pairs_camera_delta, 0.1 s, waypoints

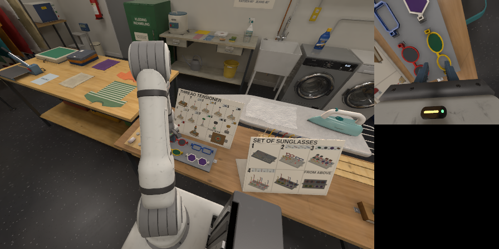R -102 112 884, 0 70 72, -67 53 -52, 40. Base. Head -69 46. Camera 1634, 0 -69 -72

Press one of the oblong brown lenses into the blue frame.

position x=-71 y=-28 z=+29 rotation rx=+0.0 ry=+6.3 rz=+6.8 | base forward=+0 left=+0 turn_left=+0.0 | head pan=+0.2 tilt=+0.0
